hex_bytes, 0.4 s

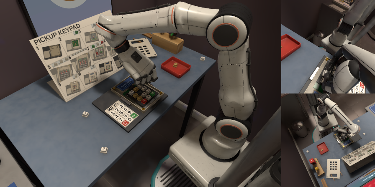R 18 603 661, 6 97 22, 81 9 -58, 1, tips 24 50 155, 26 80 157, 9 64 89, -15 61 80, -31 59 72. Base. Camera 1542, 1 73 69, 100 -1 0

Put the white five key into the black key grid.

60987089A796864A4AFF8800800800800800800800800800800800800800800800800800800
